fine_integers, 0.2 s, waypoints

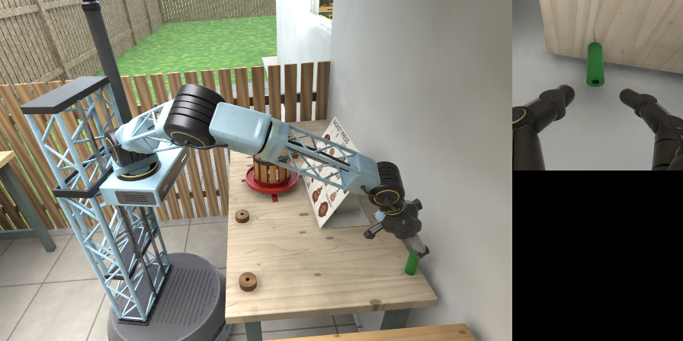R 964 -205 143, 44 21 -87, -35 94 5, 58, tips 0 -42 176, 30 125 157, 0 39 178, -30 125 157. Base. Camera 641 -891 829, -14 83 -54, 99 12 -6
96406,-20541,14326,-4570,26072,1813,5767,0,-4183,17571,3034,12470,15655,0,3915,17793,-3034,12487,15671,0,0,0

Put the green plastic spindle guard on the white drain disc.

97197,-20287,13005,-4566,26074,1815,5043,0,-3683,17571,3034,12552,15665,0,3415,17793,-3034,12517,15714,3,-7,-2
